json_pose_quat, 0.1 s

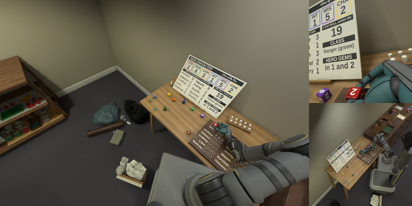R 465 -94 786, 46 77 -45, 86 -51 0, 9, tips 13 25 104, 13 54 105, 5 38 52. Base. Camera 10 181 1483, 58 19 -80, 31 -95 0
{"arm": {"position": [0.465, -0.094, 0.786], "rotation": [0.258, -0.740, -0.421, -0.457], "gripper": 0.009, "thumb": [0.013, 0.025, 0.104], "index": [0.013, 0.054, 0.105], "middle": [0.005, 0.038, 0.052]}, "base": [0.000, 0.000, 0.000]}

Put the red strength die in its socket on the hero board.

{"arm": {"position": [0.465, -0.094, 0.783], "gripper": 0.000, "thumb": [0.014, 0.035, 0.101], "index": [0.015, 0.044, 0.102], "middle": [0.005, 0.038, 0.053]}}
